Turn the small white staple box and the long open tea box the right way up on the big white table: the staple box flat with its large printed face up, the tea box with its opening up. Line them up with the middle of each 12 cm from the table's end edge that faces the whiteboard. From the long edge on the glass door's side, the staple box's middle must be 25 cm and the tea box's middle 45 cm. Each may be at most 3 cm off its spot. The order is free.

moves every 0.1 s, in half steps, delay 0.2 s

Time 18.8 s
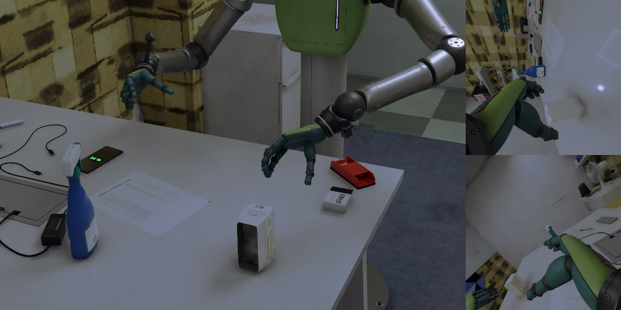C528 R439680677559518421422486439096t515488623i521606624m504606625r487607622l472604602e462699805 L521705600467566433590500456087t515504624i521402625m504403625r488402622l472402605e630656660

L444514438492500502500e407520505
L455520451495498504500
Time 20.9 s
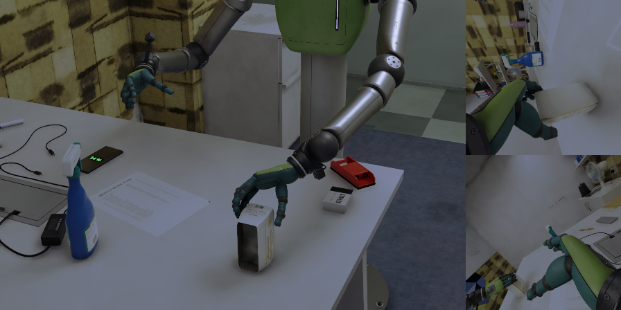C528 R439680677559518421422486439096t515488623i521606624m504606625r487607622l472604602e462699805 L506720581467561428591500459078t515500624i521407625m504407625r488406622l473408608e594667666

Lt500496500i500505500m500505500r500505500l500503500
Lt500496500i500505500m500505500r500505500l500503500
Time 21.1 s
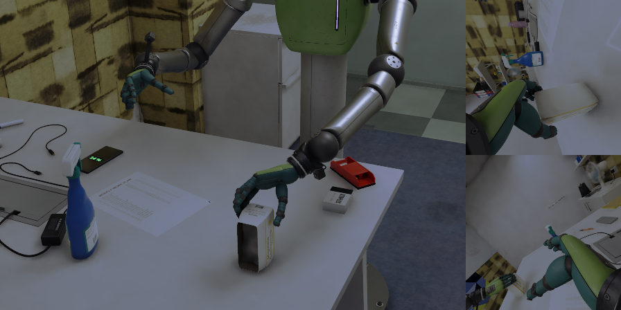C528 R439680677559518421422486439096t515488623i521606624m504606625r487607622l472604602e462699805 L506720581467561428591500459072t515497624i521410625m504410625r488409622l472411609e594667666

Lt500496500i500505500m500505500r500505500l500504500
Lt500496500i500501500m500505500r500505500l500504500
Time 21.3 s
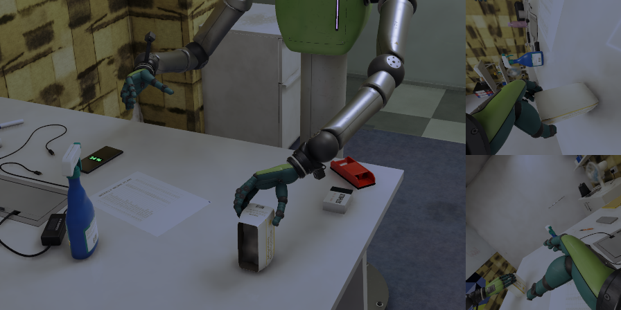C528 R439680677559518421422486439096t515488623i521606624m504606625r487607622l472604602e462699805 L506720581467561428591500459067t515495624i521413625m504413625r488412622l473414609e594667666

Lt500498500i500501500m500501500r500505500l500502500
Lt500494500i500502500r500501500
